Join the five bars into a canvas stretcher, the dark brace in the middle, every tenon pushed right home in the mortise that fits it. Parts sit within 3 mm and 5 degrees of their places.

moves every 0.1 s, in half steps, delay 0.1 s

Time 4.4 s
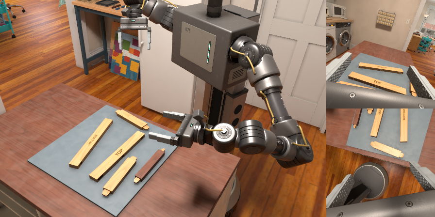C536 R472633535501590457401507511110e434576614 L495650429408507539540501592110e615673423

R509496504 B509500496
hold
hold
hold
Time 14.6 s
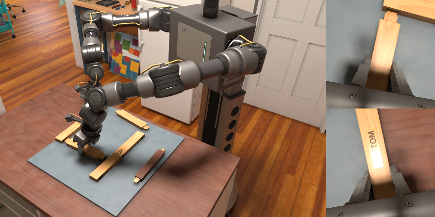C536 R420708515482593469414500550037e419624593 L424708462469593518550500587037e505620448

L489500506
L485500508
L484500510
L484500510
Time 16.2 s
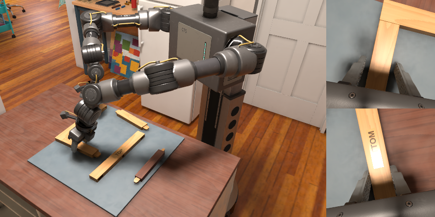C536 R420708515482593469414500550037e419624593 L419707465469593517550501587056e501621455

L541436483500492500497
L568444474501468498500
L593460470500444497500
L611474467500430497500e577460416
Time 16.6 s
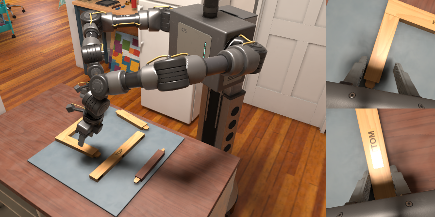C536 R420708515482593469414500550037e419624593 L430696460467594513537500593053e509611443

L620478467501426496500
L623486466501424496500
L624494465501424496500
L627502465501424496500
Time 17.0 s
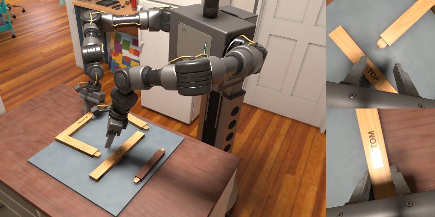C536 R420708515482593469414500550037e419624593 L454692453466594495485500599053e524604428

L627508465502424494500e539486473
L628514466502422494500e535486478
L621518468501426496500e526476488
L607530469501434496500e519488490
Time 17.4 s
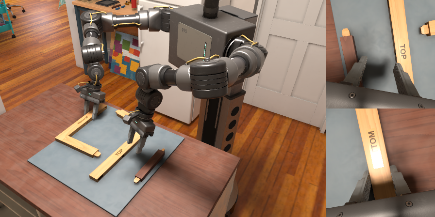C536 R420708515482593469414500550037e419624593 L480693446475595480436499577053e533602420

L580536472501448496500e512506489
L547542477501468496500e506522490
L516538485
L502524491
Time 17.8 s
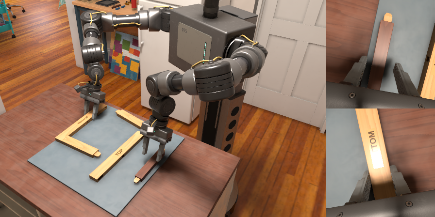C536 R420708515482593469414500550037e419624593 L493700441484595475416500554053e537602418

L498508499
hold
hold
L498514499
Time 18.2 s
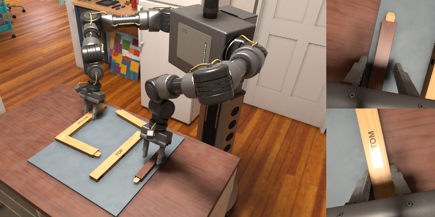C536 R420708515482593469414500550037e419624593 L493702440484595475416500554053e536604418

L495526496503498500500
L495532493
L497528492
L498516496
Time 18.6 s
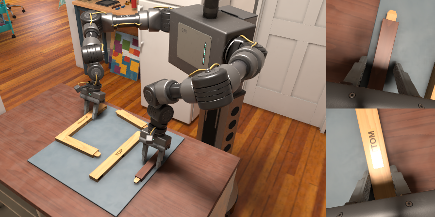C536 R420708515482593469414500550037e419624593 L492707439485596476415500553053e536608417

hold
hold
L500500500
L500500500500500500460
L500500500500500500460
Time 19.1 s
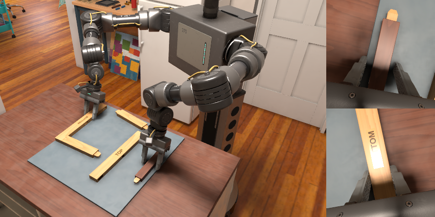C536 R420708515482593469414500550037e419624593 L492709439484596476415500553053e536610417

L500498500500500500460
L500498500500500500461
hold
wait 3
L500484500
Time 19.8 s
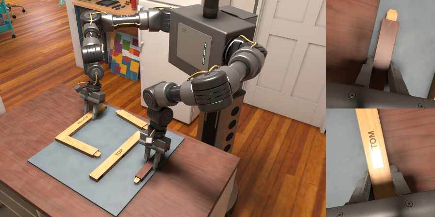C536 R420708515482593469414500550037e419624593 L492708439485596476415500553029e536609417

L499468502500502500500
L492446509500506500500
L481434518500514500500
L459444541500536500500
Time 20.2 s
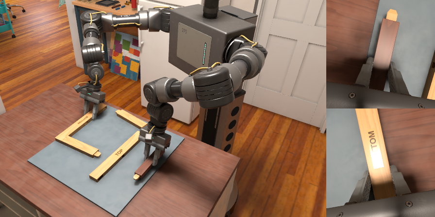C536 R420708515482593469414500550037e419624593 L492703439484596476416500555029e537605417

L435464562500558500500e466472529
L420480576500572500500
L416484581500574500500
L416490583500576500500
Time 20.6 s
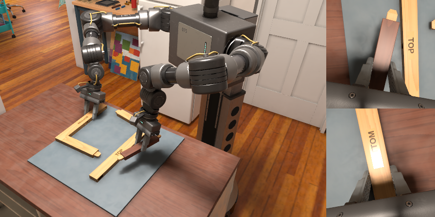C536 R420708515482593469414500550037e419624593 L480694451477596483441500581029e531599423

L418494585500576500500
L418502585502576501500e452508543
L418508585502576501500
L419514583502574501500
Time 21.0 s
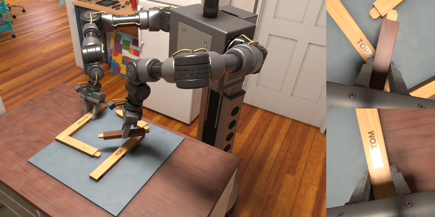C536 R420708515482593469414500550037e419624593 L463693468472596497491500600029e521600431

L424518580502572501500
L435526568500562500500
L450534551499546502500
L468536530500524503500
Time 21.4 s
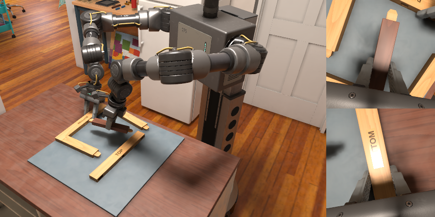C536 R420708515482593469414500550037e419624593 L448697485475596511540500592029e510604443

L482534514502508501500
L495522503
L500508500500500500500
hold
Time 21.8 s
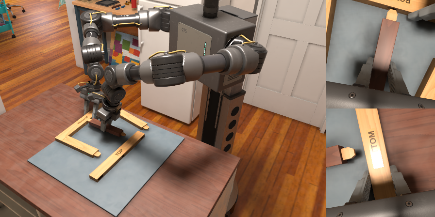C536 R420708515482593469414500550037e419624593 L443703489475596515550500587029e506610447

hold
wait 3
L499506502
L496514502
L496522502
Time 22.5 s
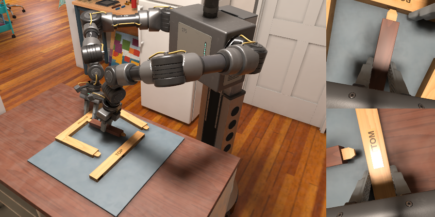C536 R420708515482593469414500550037e419624593 L443704489475596514550500587029e506610447

L493524502
L493520505
L491512508
L489504506
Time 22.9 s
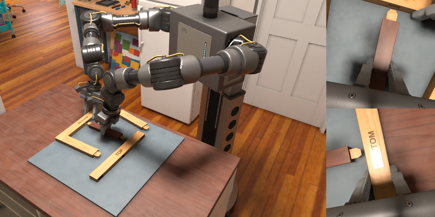C536 R420708515482593469414500550037e419624593 L442708490475596515550500587029e505614449

L489502506
L489502506
L489500506
L485500508
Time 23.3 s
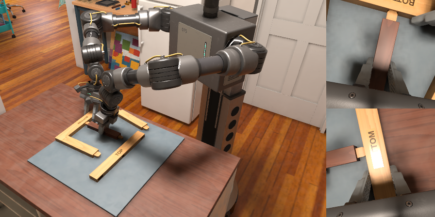C536 R420708515482593469414500550037e419624593 L439709491475596515550500587029e504615451

L482500508
L484500510
L488500508
L493500505
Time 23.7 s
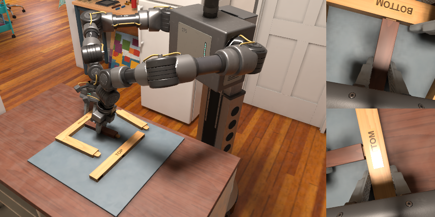C536 R420708515482593469414500550037e419624593 L436709493475596515550500587029e502615454

hold
hold
L497502503499498502519
hold
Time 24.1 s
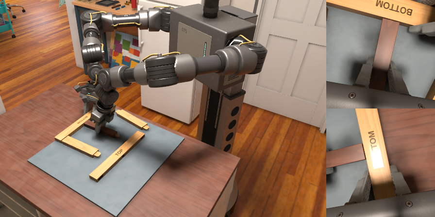C536 R420708515482593469414500551037e419624593 L435709493475596514550500587029e501615455

L497502500500500500500
L497502500
L500500500
hold
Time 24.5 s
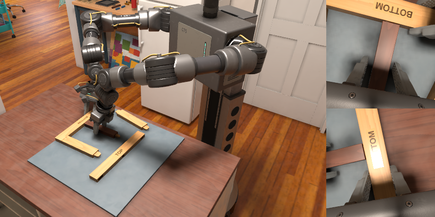C536 R420708515482593469414500550037e419624593 L435709493475596514550500587048e501615456

L503496500
L504488498
L507474495
L517454493
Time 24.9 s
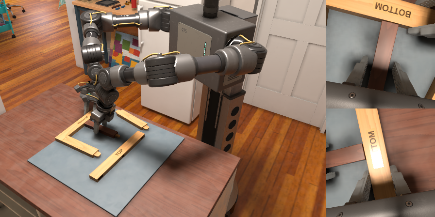C536 R420708515482593469414500550037e419624593 L436707493475596514550500587048e501615455

L529438494500500500514e521448473
L557442502500506500500e530444463
L586456509500510500500e539448452
L607474517500514500500e542464449
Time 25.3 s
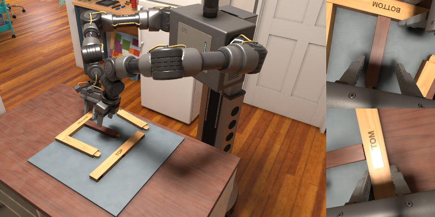C536 R420708515482593469414500550037e419624593 L444696493475596515552501585062e506605450

L616484519501516498500
L622496522501516498500
L619510522501516498500
L601526522501514498500
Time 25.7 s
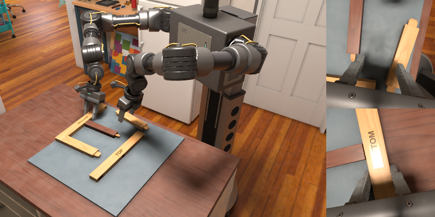C536 R420708515482593469414500550037e419624593 L468694496476596517561501580062e514600439

L574540519501512498500
L539542516
L511532509
L500518506
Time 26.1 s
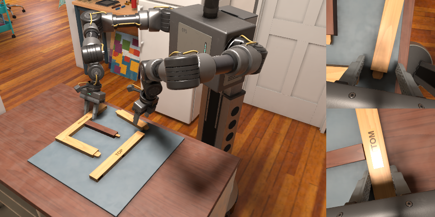C536 R420708515482593469414500550037e419624593 L481701500478596519566500575062e516605436

hold
hold
L500500500
L499502502
L495514503
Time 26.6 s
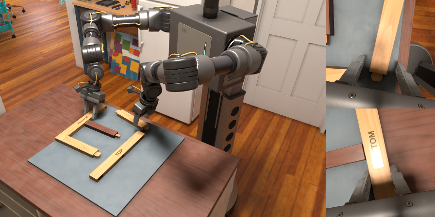C536 R420708515482593469414500550037e419624593 L480702500478596519566500575062e515607436

L493524505e489516509
L492530506e488516511
L495526506e491520508
L497516503
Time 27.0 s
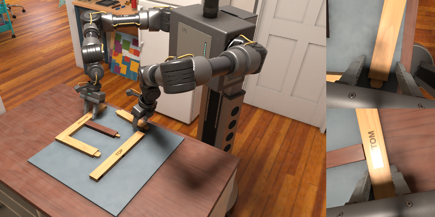C536 R420708515482593469414500550037e419624593 L479707501478596519566500575062e513609438

hold
L500500500
hold
L500500500500502500460
L500500500500502500460
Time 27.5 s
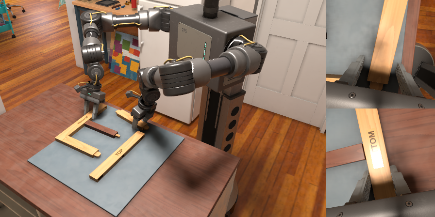C536 R420708515482593469414500550037e419624593 L479709501478596519566500575062e513611438

L500500500500500500460
L500500500500498500460
L500500500500500500462
hold
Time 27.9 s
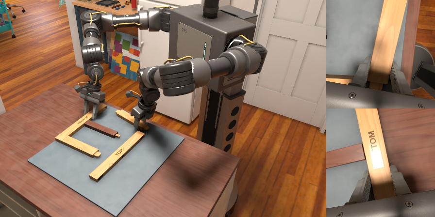C536 R420708515482593469414500550037e419624593 L479709501478596520566500575037e513611438

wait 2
L502484501
L500466503500498500500
L493442508500494500500
L484434518500488500500
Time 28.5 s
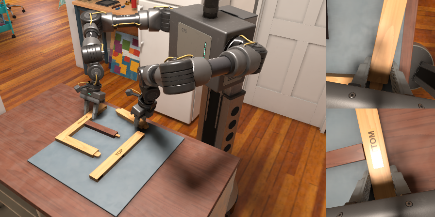C536 R420708515482593469414500550037e419624593 L479706502478596519566500575037e513609438

L466464539500476500500
L455510551500470500500
L463534539500478500500
L479534518e478522528
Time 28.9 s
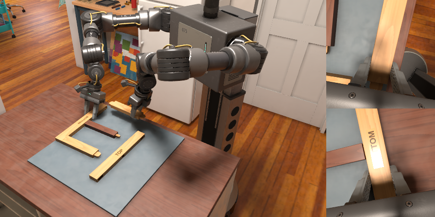C536 R420708515482593469414500550037e419624593 L473699508476596516554500584037e508604446

L495520503
hold
hold
hold
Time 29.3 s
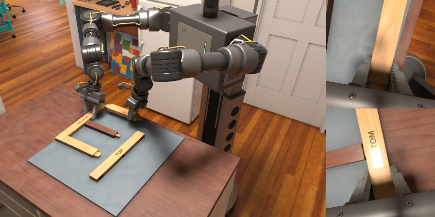C536 R420708515482593469414500550037e419624593 L470704511475596515551500586037e505607450

hold
hold
hold
L500506500
L497514500
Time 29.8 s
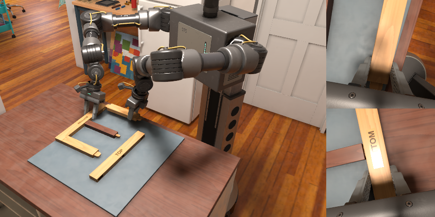C536 R420708515482593469414500550037e419624593 L470704511475596515551500586037e505607450

L497520500500498500500
L496522502
L493518505
L492510506500500503500
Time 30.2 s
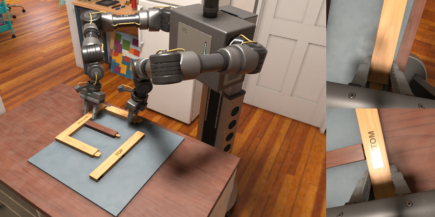C536 R420708515482593469414500550037e419624593 L470707511475596515550500587037e505610450

L491504508
L489502506
L489500506
L486500507
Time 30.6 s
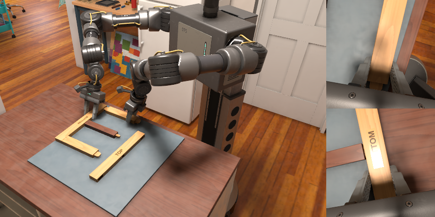C536 R420708515482593469414500550037e419624593 L468709512474595515550500587037e504612452

L485500508
L484500510
L485500508
L488500508
